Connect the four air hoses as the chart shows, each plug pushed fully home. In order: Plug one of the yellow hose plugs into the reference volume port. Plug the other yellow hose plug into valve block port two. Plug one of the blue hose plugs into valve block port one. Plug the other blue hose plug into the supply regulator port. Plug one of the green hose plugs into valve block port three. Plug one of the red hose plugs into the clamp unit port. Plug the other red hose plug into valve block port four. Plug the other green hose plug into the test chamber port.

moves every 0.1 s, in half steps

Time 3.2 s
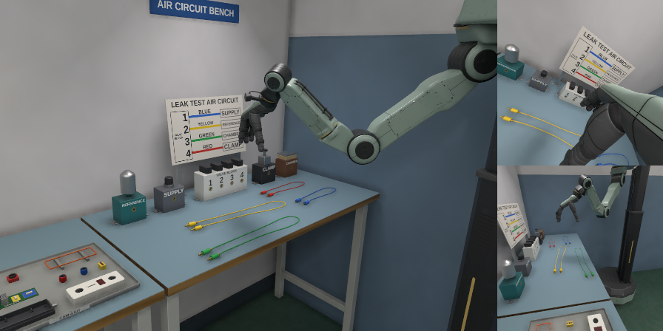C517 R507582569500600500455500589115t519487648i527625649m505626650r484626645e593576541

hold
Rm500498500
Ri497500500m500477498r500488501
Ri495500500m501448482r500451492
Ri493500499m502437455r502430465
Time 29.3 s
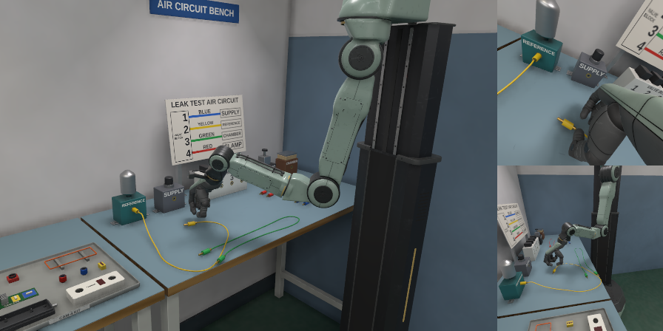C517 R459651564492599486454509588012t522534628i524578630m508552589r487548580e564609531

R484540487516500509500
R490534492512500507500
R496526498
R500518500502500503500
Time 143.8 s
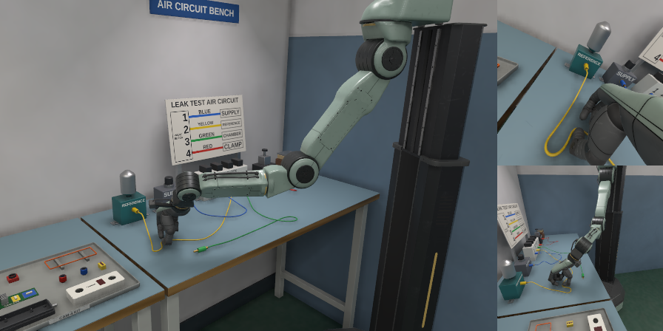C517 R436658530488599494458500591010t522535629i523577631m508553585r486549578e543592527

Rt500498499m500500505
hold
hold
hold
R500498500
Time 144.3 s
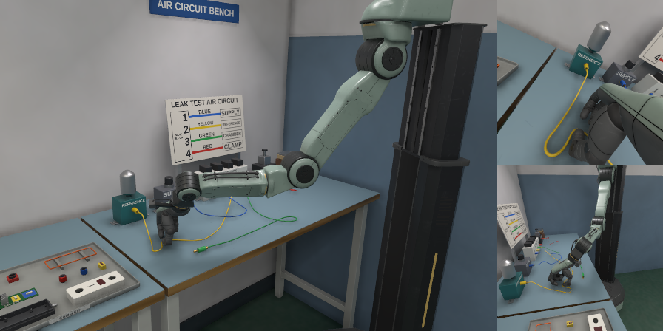C517 R436658530488599494458500591012t522534629i523579631m508553589r486549580e543592527

R500492500
R504484499
R517466496497498499500
R532452490496494498500
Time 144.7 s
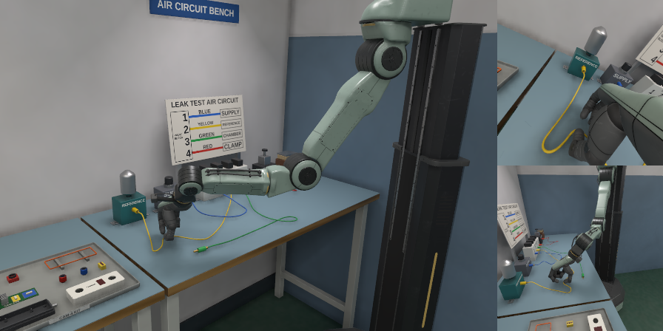C517 R439652530488599493457501590012t522534629i523579631m508553589r486549580e545594527

R557458484495490496500
R575470479492488496500
R589482474492488496500
R598490470491486494500
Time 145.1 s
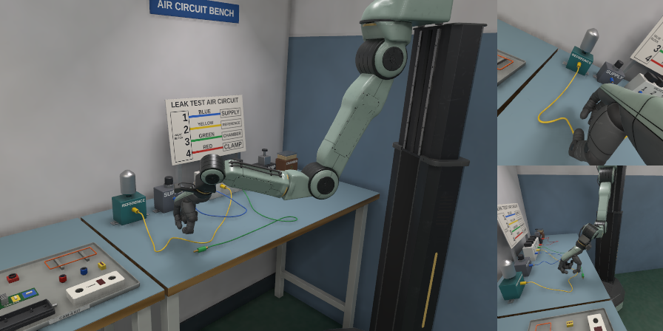C517 R456646524492599487449507586012t522534629i523579631m508553589r486549580e560601529

R596500471491486494500
R586508474491488494500
R562514480494490494500
R535516488497494495500
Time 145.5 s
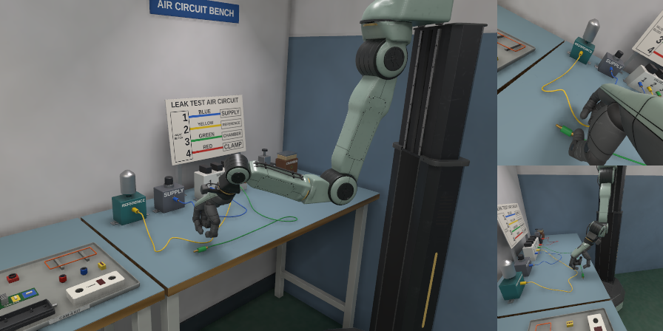C517 R472647519496598481442513581012t522534629i523579631m508553589r486549580e575607532

R516512494498496497500
R506506498
hold
hold
hold
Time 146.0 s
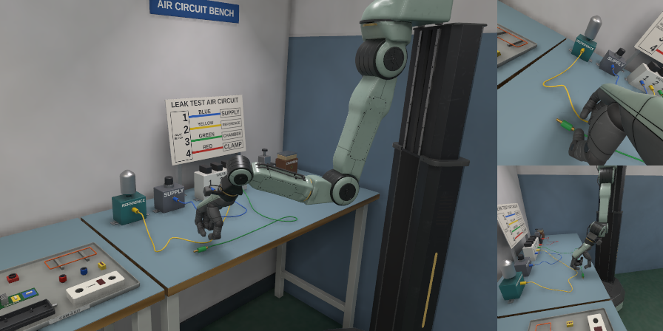C517 R474648519497598481441514580012t522534629i523579631m508553589r486549580e577607533

R492520488509502506500
R484536480517502510500
R488536482515500512500
R493526490511500509500
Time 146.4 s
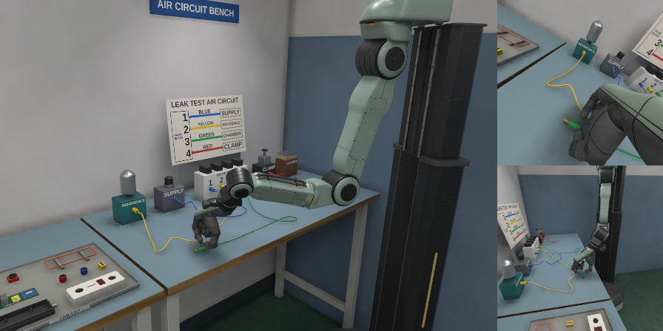C517 R471654516491599489441503581012t522534629i523579631m508553589r486549580e577607531

R498516497
R498508501
R502510499
R506514494
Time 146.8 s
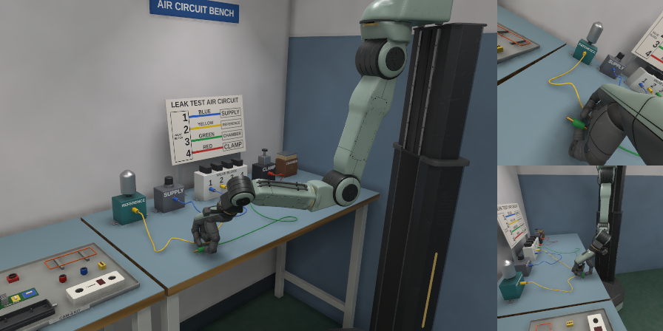C517 R471657516489599492442500581012t522534629i523579631m508553589r486549580e578607531

R503512493
R501506497
hold
Ri500499500
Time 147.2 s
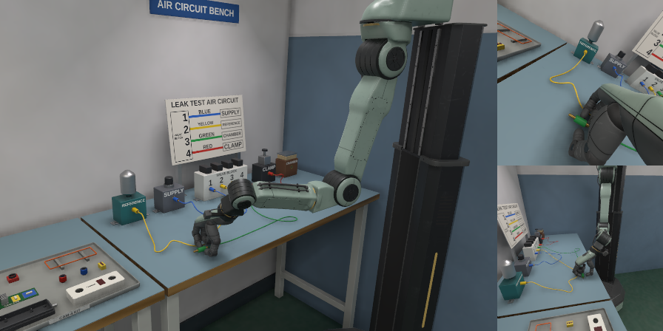C517 R471658515489599492442500581012t522534628i523579630m508553589r486549580e578607531

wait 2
R503502501t500503500i500497500
R504502502t500505500i500495500
R504502502
Ri500495500
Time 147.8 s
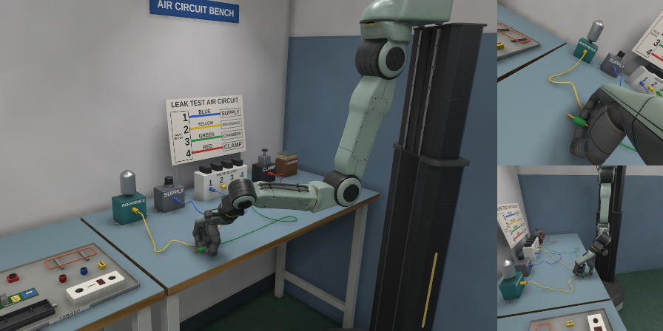C517 R472659515489599492441500581006t522538628i524575630m508553589r486549580e578608531

Ri500495500
Rt500501500i501495500
Rt500502500i501495500
Rt500503500i500500501
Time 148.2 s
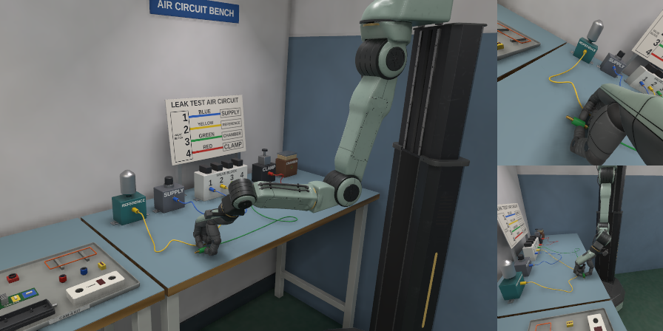C517 R472658515489599492442500581003t522540629i524571631m508553589r486549580e578608531

Rt501506497i501493497m500500499r500500499
Rt502518491i503482490m500500496r500500497
Rt504527483i506473481r500500496
Rt505529482i505472480m500500496
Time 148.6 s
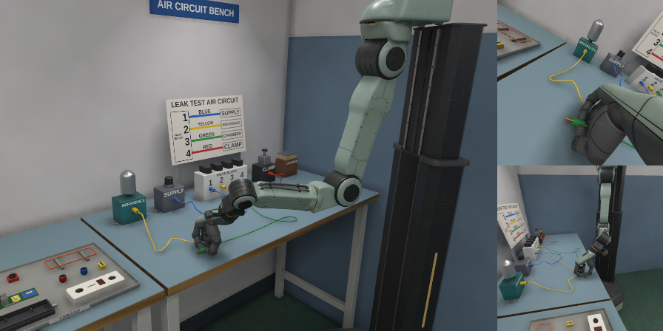C517 R472659515489599492442500581000t521542627i527568630m508553586r486549577e579608531

Rm500500496r500500497
Rm500500496r500500497
Rt506529482m500500496r500500497
Rm500500496r500501497
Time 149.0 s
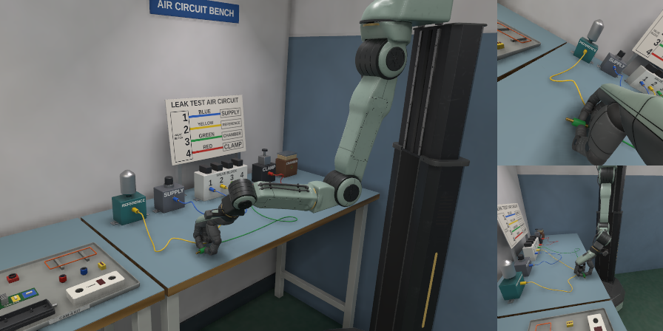C517 R472659515489599492441500581000t521543627i525568630m508553581r486549573e578608531

hold
R501492502i506472480m500500497r500501497
R503480505
R512462521500502500500t507529481m500501498r500501497
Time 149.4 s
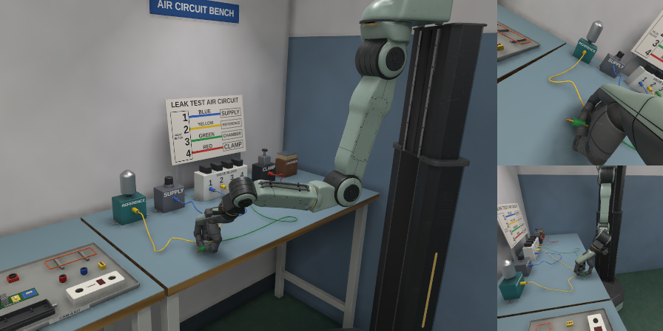C517 R472657516489599492442500581000t520543628i525568630m508553577r486550570e579608531

R525452544499506498500
R543454572496514498500
R556464595494522499500
R564472606494524499500
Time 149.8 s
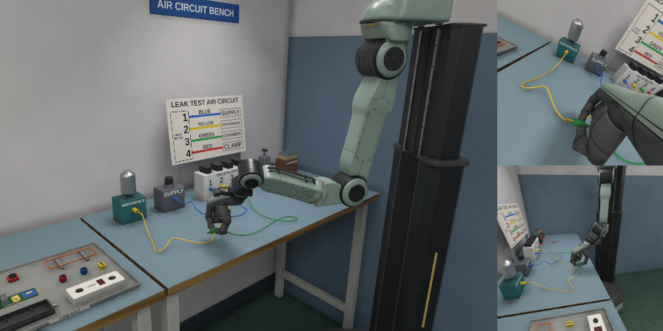C517 R481647530489599490450503587000t520543627i525568630m508554576r486551568e586609536

R565480608493524497500
R566486610493524497500
R566488610496524498500
R568490609497524499500
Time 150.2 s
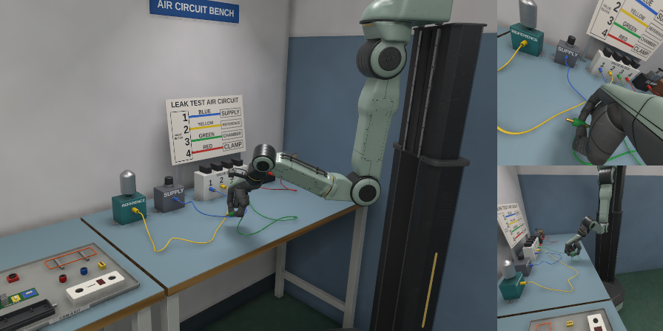C517 R495643554488598486466509594000t520543627i525568630m508554576r486551568e599610540

R568492609497524499500
R564494606496522498500
R561494601496520498500
R558496598497520499500
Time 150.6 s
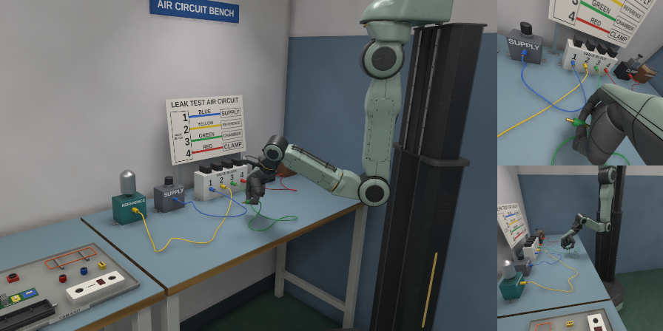C517 R510641577486598484482513597000t520543627i525568630m508554576r486551568e607610539

R558498598497520499500
R558498598497520499500
R556496597498520501500
R556498597498520501500
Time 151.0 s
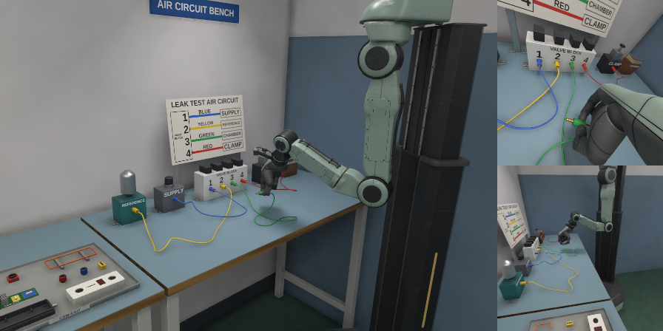C517 R522640598482597483496517598000t520543627i525568630m508554576r486551568e607610536

R557498599497520499500
R561498601497520499500
R564500606496522501500
R565502611497524502500
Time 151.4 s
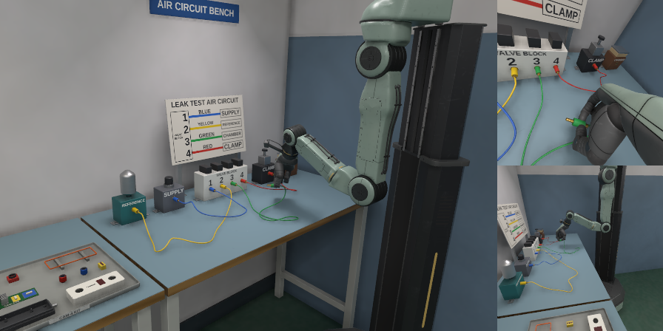C517 R536640620479596481510521597000t520543627i525568630m508554576r486551568e601610539

R564500614498524501500
R564500614497522499500
R564502614496522501500
R565504615497524502500
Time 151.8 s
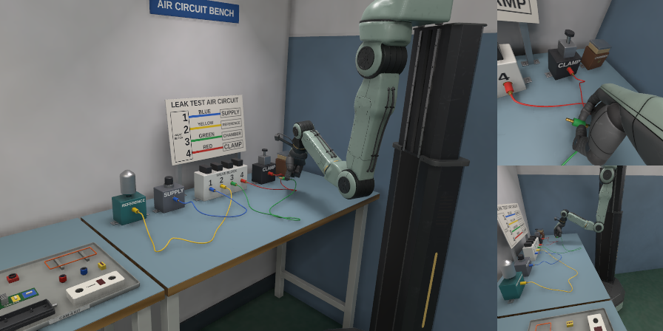C517 R550640644474595481526526593000t520543627i525568630m508554576r486551568e595610552

R564504614497524502500
R564502614498524501500
R562504615498524501500
R561506616497526502500
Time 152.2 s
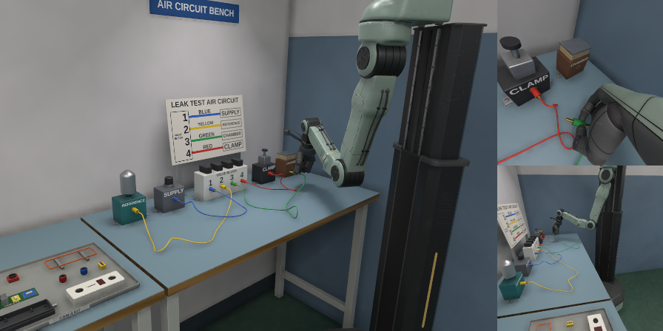C517 R563641669468593483541530586000t520543627i525568630m508554576r486551568e593605571

R559508617498526504500
R555510615498526504500
R546512604498526504500
R534514590499524503500
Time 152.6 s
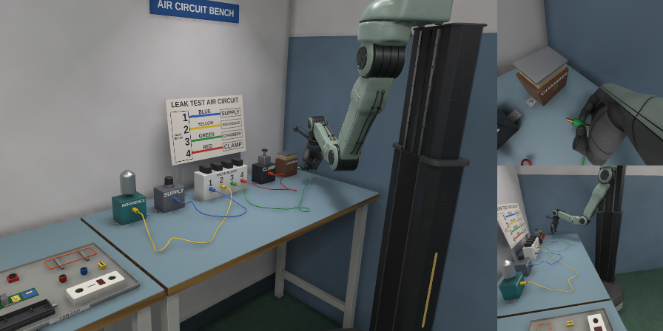C517 R575643693462591486555535576000t520543627i525568630m508554576r486551568e594596591

R516514564501516502500
R501512538502506499500
R497508517
hold
